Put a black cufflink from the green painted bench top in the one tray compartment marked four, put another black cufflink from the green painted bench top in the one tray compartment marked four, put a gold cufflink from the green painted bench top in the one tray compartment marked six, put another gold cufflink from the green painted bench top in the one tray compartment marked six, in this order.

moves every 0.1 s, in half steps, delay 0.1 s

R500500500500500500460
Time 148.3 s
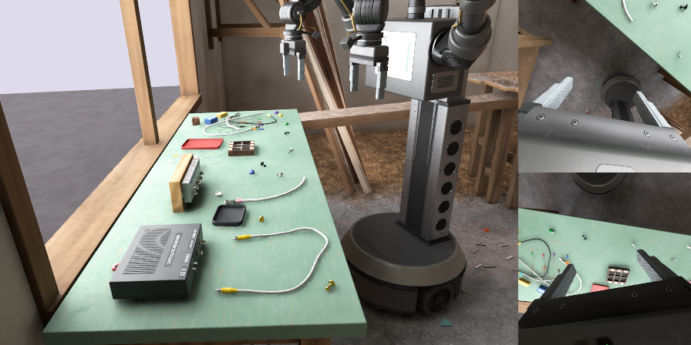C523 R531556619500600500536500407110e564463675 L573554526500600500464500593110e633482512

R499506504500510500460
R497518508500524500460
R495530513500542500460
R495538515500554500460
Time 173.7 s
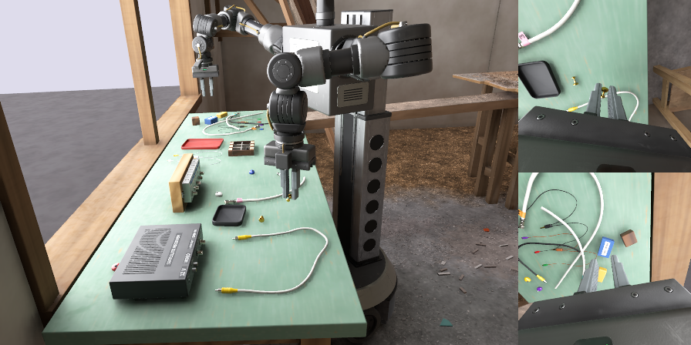C523 R441584692500600500400500500024e472506742 L515600467500600499589499455012e572518457

L473494618503490499500e426456518
L473494618503490499500e419466520
L473498618503490499500e410470526
L474498616503490499500e403472534
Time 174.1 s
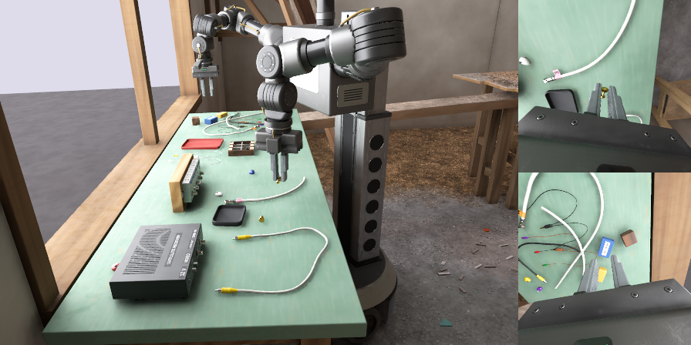C523 R441584692500600500400500500024e473506742 L509599490500600499592500461012e558511460

L474500616503490499500e396474544
L473498618503490499500e393474551
L474498616503490499500e391478563
L476500617503490499500e392478572
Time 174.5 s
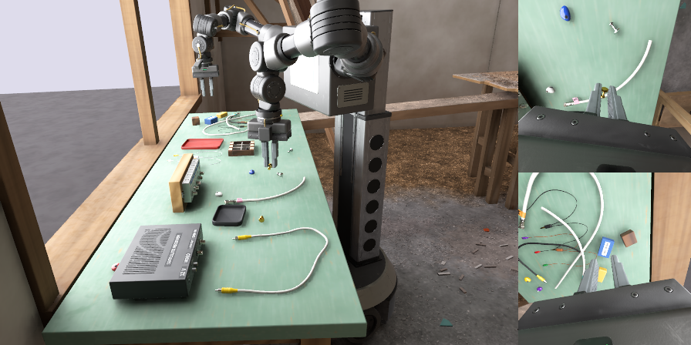C523 R441584692500600500400500500024e473506742 L504598513500600499595500468012e538505469

L474502616502490501500e394484579
L474500616502490501500e399486589
L475500614500490500500
L475502614500490500500
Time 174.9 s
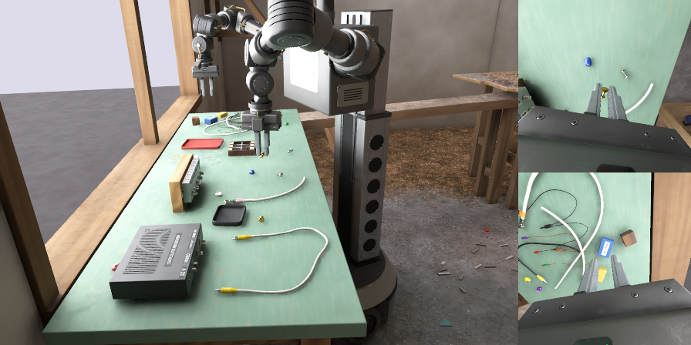C523 R441584692500600500400500500024e472506742 L499598536500600500597500474012e516501485

L474502616500490500500
L475502614503490499500
L473502613502490501500e441498607
L473504613502490501500e449500609
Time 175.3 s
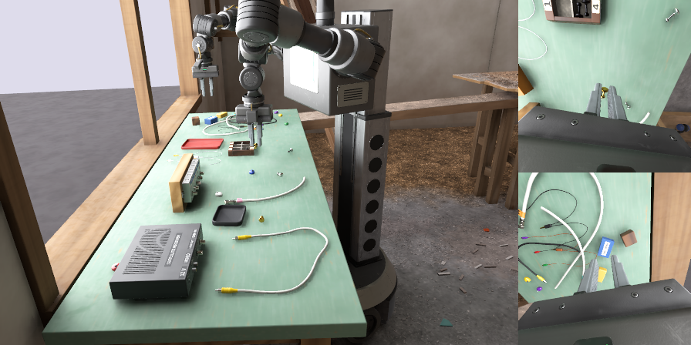C523 R441584692500600500400500500024e472506742 L494599559500600499598500481012e500501506

L475504614500490500500e455504609
L475506614500490500500e461510609
L473506612502490501500e469516606
L474506610502490501500e474522599
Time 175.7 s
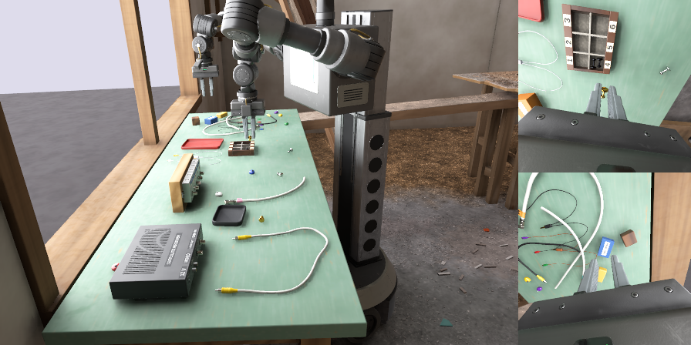C523 R441584692500600500400500500024e473506742 L489600582501600499599499489012e490501528

L479506596501490503500e480524586
L483506579501492503500
L488504553500492500500
L492502533500494500500
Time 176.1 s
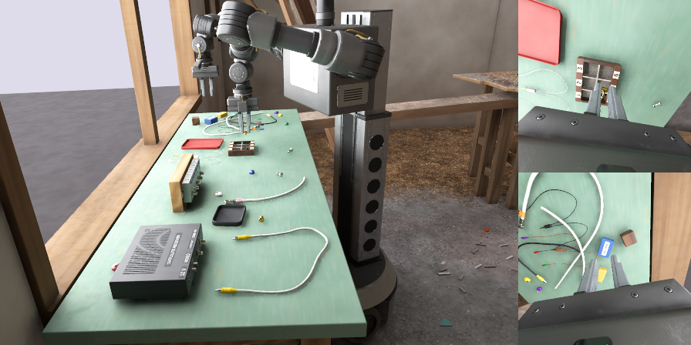C523 R441584692500600500400500500024e473506742 L484601602500600500600500495012e486505546

L497500516
hold
hold
hold
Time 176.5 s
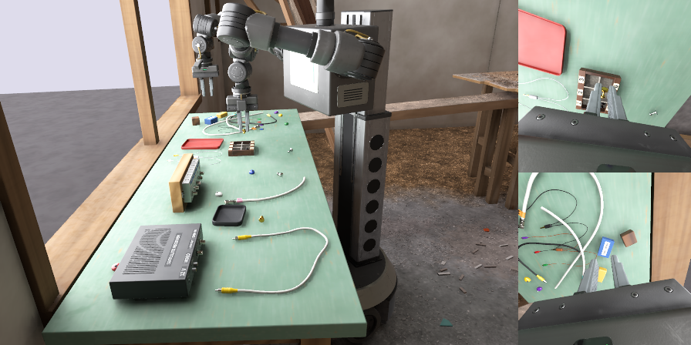C523 R441584692500600500400500500024e473506742 L483601606500600500600500498012e486506551

hold
L500520500
L500538500
L500546500
L498540499
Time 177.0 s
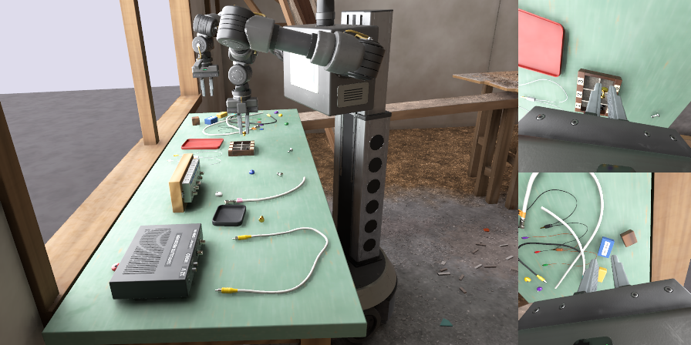C523 R441584692500600500400500500024e473506742 L483605606500600500600500498012e485509551

L500528500
L500516500
hold
hold
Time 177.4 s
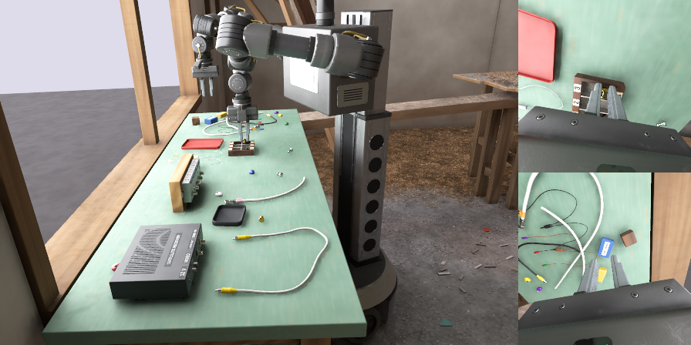C523 R441584692500600500400500500024e473506742 L483611606500600500600500498012e484514552

hold
L501500498502500501514
L503500499500500500511
L503500499500500500500
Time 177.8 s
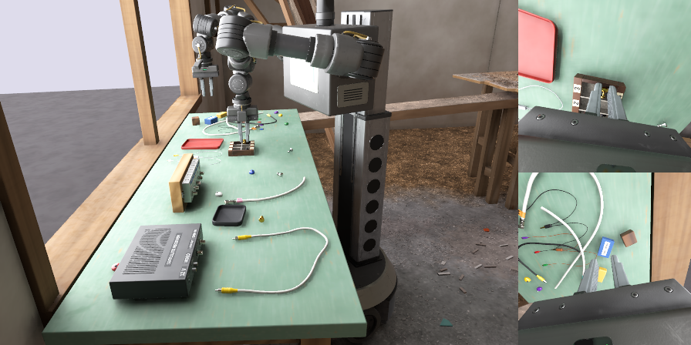C523 R441584692500600500400500500024e473506742 L483611606500600500600500498012e484514552

hold
hold
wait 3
L502484482
L504470459
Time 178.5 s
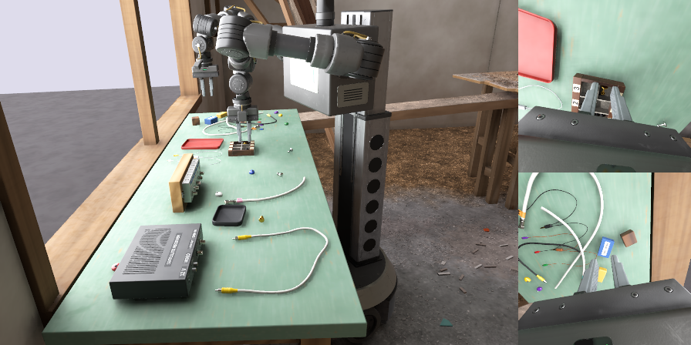C523 R441584692500600500400500500024e473506742 L483611606500600500600500498023e484514552

L507468426e511466426
L510476400e517470404
L513482386e523476387
L511484383e529482387
